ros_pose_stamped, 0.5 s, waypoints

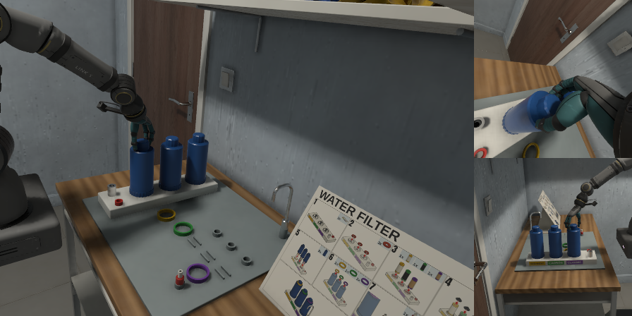R 451 92 221, -1 -1 -100, 84 54 -2, 52, tips 13 7 104, 20 72 105, 5 72 105. Base. Camera 66 -805 608, 61 69 -39, 78 -62 12
pose: {position: {x: 0.4509, y: 0.0923, z: 0.2207}, orientation: {x: -0.480, y: -0.877, z: 0.007, w: 0.003}}
gripper: {position: 0.0521}
thumb: {thumb_x: 0.0130, thumb_y: 0.0070, thumb_z: 0.1044}
index: {index_x: 0.0203, index_y: 0.0720, index_z: 0.1054}
middle: {middle_x: 0.0051, middle_y: 0.0716, middle_z: 0.1052}
base: {forward: 0.0000, left: 0.0000, turn_left: 0.000}

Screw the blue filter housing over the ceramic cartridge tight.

pose: {position: {x: 0.4519, y: 0.0911, z: 0.2218}, orientation: {x: 0.086, y: -0.996, z: -0.002, w: 0.000}}
thumb: {thumb_x: 0.0129, thumb_y: 0.0074, thumb_z: 0.1044}
index: {index_x: 0.0202, index_y: 0.0725, index_z: 0.1054}
middle: {middle_x: 0.0054, middle_y: 0.0712, middle_z: 0.1052}
base: {forward: -0.0001, left: 0.0000, turn_left: 0.000}
